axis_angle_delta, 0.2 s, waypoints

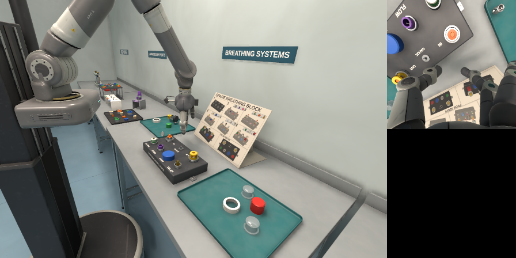R 558 51 132, 2 4 -100, 36 93 4, 44, tips 0 -35 176, 30 124 158, 0 33 178, -30 124 157. Base. Camera 355 -786 487, 26 88 -39, 96 -27 4

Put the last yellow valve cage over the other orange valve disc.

position: 0.0 5.3 -0.1; rotation: -0.03 0.00 -1.00 2.0; gripper: 4.4; thumb: 0.0 -0.1 0.0; index: 0.0 0.1 0.0; middle: 0.0 0.0 0.0; ring: 0.0 0.0 -0.1
